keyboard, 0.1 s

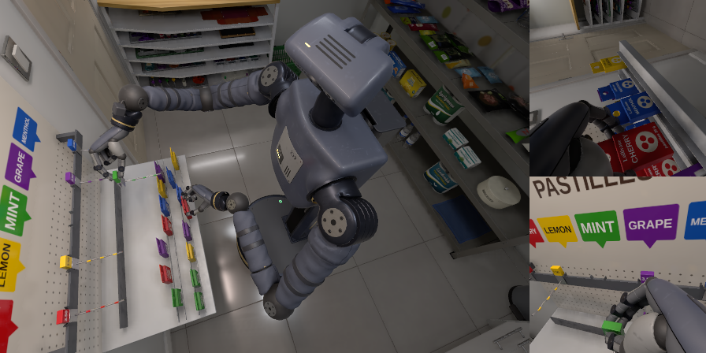R -369 633 326, 21 70 -68, -96 0 -30, 7, tips 15 34 124, 23 56 125, 6 56 125, -11 42 56, -22 42 51. L -204 838 318, -78 52 -34, 38 -4 -93, 47, tips 15 -16 124, 23 -78 125, 6 -78 125, -10 -40 61, -21 -40 55. Base. Camera 948, 8 88 47, 100 -9 0

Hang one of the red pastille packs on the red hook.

R> a12 r8 s17 x7 L> d10 r18 s2 k2 q3 l1 x15 little -1 0 -2
